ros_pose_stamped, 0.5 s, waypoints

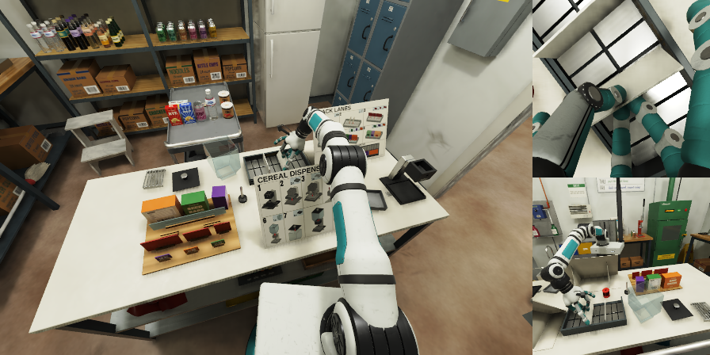R 789 147 75, -2 41 -91, 29 -87 -40, 0, tips 0 -5 145, 89 -29 145, 6 8 148, -5 7 148, -89 -29 145. Base. Camera 22 192 794, 65 4 -76, 7 -100 0
pose: {position: {x: 0.7894, y: 0.1469, z: 0.0752}, orientation: {x: -0.967, y: -0.147, z: -0.022, w: 0.209}}
gripper: {position: 0.0003}
thumb: {thumb_x: 0.0000, thumb_y: -0.0052, thumb_z: 0.1454}
index: {index_x: 0.0893, index_y: -0.0286, index_z: 0.1450}
middle: {middle_x: 0.0063, middle_y: 0.0080, middle_z: 0.1481}
ring: {ring_x: -0.0051, ring_y: 0.0074, ring_z: 0.1481}
little: {little_x: -0.0893, little_y: -0.0286, little_z: 0.1450}
base: {forward: 0.0000, left: 0.0000, turn_left: 0.000}

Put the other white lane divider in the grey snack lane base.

pose: {position: {x: 0.7894, y: 0.1528, z: 0.0625}, orientation: {x: -0.967, y: -0.151, z: -0.014, w: 0.204}}
gripper: {position: 0.0066}
thumb: {thumb_x: 0.0020, thumb_y: 0.0118, thumb_z: 0.1334}
index: {index_x: 0.0897, index_y: -0.0289, index_z: 0.1447}
middle: {middle_x: -0.0056, middle_y: -0.0051, middle_z: 0.1378}
ring: {ring_x: 0.0090, ring_y: -0.0116, ring_z: 0.1321}
little: {little_x: -0.0898, little_y: -0.0289, little_z: 0.1447}
base: {forward: 0.0002, left: -0.0001, turn_left: 0.000}
